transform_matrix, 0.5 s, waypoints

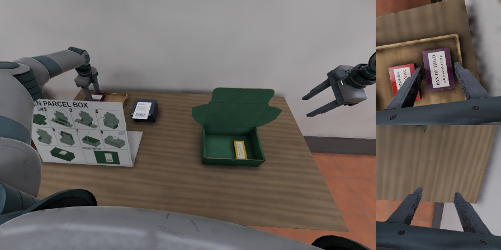R 615 -429 199, 24 10 -97, 96 10 25, 70. L 681 681 36, -1 24 -97, 100 3 0, 69. Base. Head 9 54. Camera 125 12 641, 57 9 -81, 16 -99 0
right matrix: -0.119 0.963 0.241 0.615 0.991 0.099 0.095 -0.429 0.068 0.250 -0.966 0.199; gripper: 0.070
left matrix: -0.033 0.999 -0.012 0.681 0.970 0.035 0.241 0.681 0.241 -0.004 -0.970 0.036; gripper: 0.069
base: 0.000 0.000 0.000
head: 0.158 0.949

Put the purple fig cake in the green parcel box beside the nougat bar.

right matrix: -0.119 0.963 0.241 0.615 0.991 0.099 0.096 -0.429 0.068 0.250 -0.966 0.199
left matrix: -0.033 0.999 -0.010 0.681 0.970 0.035 0.242 0.680 0.242 -0.002 -0.970 0.022
head: 0.157 0.949
